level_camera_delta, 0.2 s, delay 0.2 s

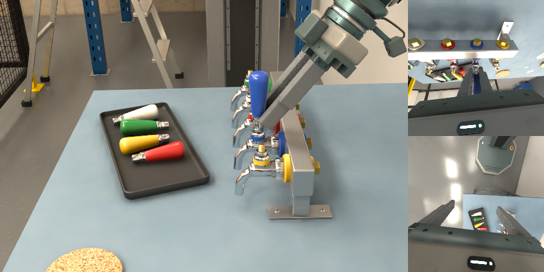R -163 110 1111, 0 100 0, 99 0 -11, 128. L 83 359 707, -63 77 -11, 16 0 -99, 18. Camera 471, -2 48 87, 100 4 0

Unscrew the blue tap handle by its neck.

R500500499 L498504502500475500489
